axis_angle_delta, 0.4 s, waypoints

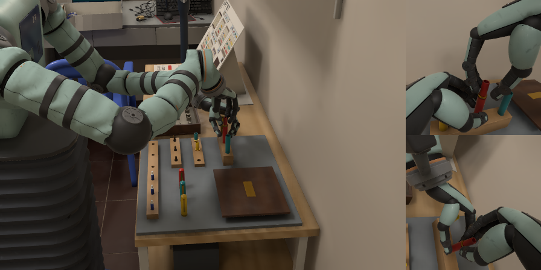R 548 -10 108, 0 -2 -100, 80 59 -1, 13, tips 13 27 104, 20 52 105, 5 53 105. L 552 -5 66, 0 -82 -57, -100 1 0, 16, tips 13 -25 104, 20 -53 105, 6 -54 105. Base. Camera 391 -1082 661, 8 87 -48, 100 -9 0

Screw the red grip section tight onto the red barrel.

right position: 0.2 0.0 0.1; rotation: 0.02 0.01 1.00 48.6; gripper: 1.5; thumb: 0.0 0.0 0.0; index: 0.0 0.1 0.0; middle: 0.0 0.0 0.0
left position: 0.0 0.0 0.0; gripper: 1.8; thumb: -0.1 0.1 0.0; index: 0.0 -0.1 0.0; middle: 0.0 0.0 0.0
base: 0.0 0.0 0.0
